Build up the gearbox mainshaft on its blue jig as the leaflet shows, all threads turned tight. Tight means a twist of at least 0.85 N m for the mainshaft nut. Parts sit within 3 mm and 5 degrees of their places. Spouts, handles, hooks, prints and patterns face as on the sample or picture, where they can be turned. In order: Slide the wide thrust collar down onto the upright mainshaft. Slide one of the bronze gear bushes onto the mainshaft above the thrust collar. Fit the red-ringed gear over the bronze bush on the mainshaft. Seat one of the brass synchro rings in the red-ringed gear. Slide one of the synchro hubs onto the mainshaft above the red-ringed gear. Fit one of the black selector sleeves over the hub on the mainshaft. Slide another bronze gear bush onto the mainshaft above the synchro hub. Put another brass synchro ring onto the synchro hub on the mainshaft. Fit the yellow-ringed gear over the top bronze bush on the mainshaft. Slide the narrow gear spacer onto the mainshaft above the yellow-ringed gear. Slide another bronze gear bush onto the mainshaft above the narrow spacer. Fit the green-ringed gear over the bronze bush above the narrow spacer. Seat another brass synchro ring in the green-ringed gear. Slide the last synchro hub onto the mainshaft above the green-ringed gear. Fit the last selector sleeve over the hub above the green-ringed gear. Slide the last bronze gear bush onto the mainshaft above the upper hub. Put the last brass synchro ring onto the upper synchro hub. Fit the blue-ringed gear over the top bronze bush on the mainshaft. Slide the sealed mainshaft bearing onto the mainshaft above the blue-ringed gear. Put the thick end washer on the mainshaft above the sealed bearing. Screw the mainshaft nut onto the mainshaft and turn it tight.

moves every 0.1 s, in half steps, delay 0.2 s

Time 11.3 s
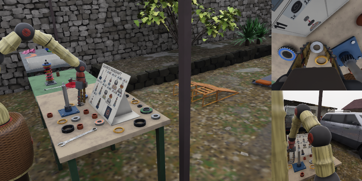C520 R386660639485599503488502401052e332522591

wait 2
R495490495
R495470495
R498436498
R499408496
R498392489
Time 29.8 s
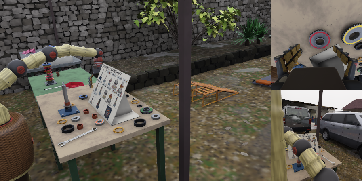C520 R416649683497595470600501492122e346565627

hold
hold
hold
hold
hold
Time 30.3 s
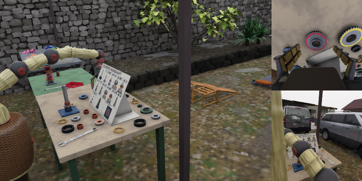C520 R419651682499595470600500495122e348568628

R497496493
hold
R497496495
hold
hold
R497510495
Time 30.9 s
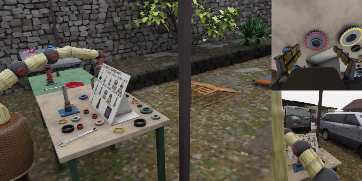C520 R419651682499595470600500495122e348568628

R495524493
R495538493
R497538495502500500490
R497532497
R497520495
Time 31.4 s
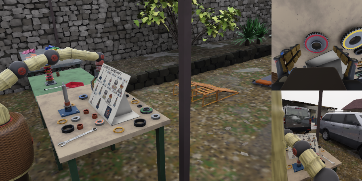C520 R419657682499595470600500495122e348569628

R497508497
hold
hold
R499496496500500500460
R499496496500500500460
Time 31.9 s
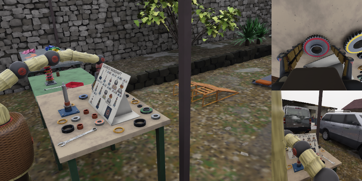C520 R418662682498595470600500495112e348571628

R499496496500500500460
R499498496500500498460
R499498496500500498490
R499498496500500498490
R499498496500500498490
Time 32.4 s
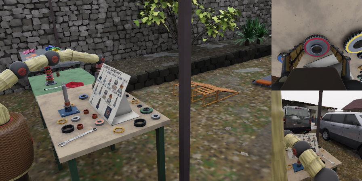C520 R418661682498596470600500495104e348571628

hold
hold
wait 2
R497480495
R497456495
R497418495
